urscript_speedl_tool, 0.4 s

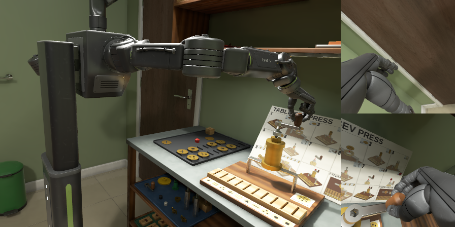R 441 176 741, 8 99 8, 100 -8 1, 16, tips 13 25 104, 19 52 105, 5 54 105, -8 36 47, -18 35 43. L -462 63 1565, 16 94 30, -44 34 -83, 81, tips 13 10 103, 18 -89 104, 3 -90 105, -11 -90 102, -24 -88 86. Base. Camera 1304, 1 24 97, 100 -6 0

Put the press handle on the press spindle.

speedl(in_tool([-0.004, -0.001, 0.021, -0.01, -0.01, 0.00]), a=5) # right
rq_move(253) # right
set_thumb([0.000, 0.000, 0.000]) # right
set_index([0.000, 0.000, 0.000]) # right
set_middle([0.000, 0.000, 0.000]) # right
set_ring([0.000, 0.000, 0.000]) # right
set_little([0.000, 0.000, 0.000]) # right
speedl(in_tool([0.000, 0.000, 0.000, 0.00, 0.00, 0.00]), a=5) # left
rq_move(0) # left
set_thumb([0.000, 0.000, 0.000]) # left
set_index([0.000, 0.000, 0.000]) # left
set_middle([0.000, 0.000, 0.000]) # left
set_ring([0.000, 0.000, 0.000]) # left
set_little([0.000, 0.000, 0.000]) # left
set_base([0.000, 0.000, 0.000])
